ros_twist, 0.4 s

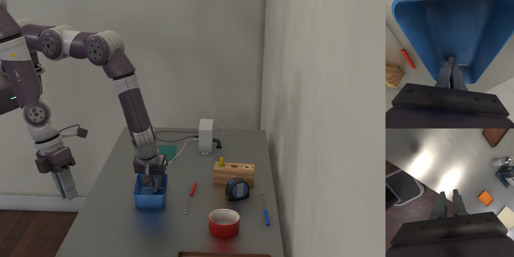R 472 -66 175, 27 8 -96, 94 -24 25, 18. L 470 313 38, -13 43 -90, -95 -32 -1, 10. Base. Camera 1365 -920 817, -49 79 -36, 85 52 0

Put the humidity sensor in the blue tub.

right_twist: {linear: {x: 0.000, y: 0.000, z: 0.000}, angular: {x: 0.00, y: 0.00, z: 0.00}}
right_gripper: {position: 0.018}
left_twist: {linear: {x: 0.002, y: -0.002, z: 0.000}, angular: {x: 0.00, y: 0.01, z: 0.01}}
left_gripper: {position: 0.022}
cmd_vel: {linear: {x: 0.000, y: 0.000}, angular: {z: 0.000}}
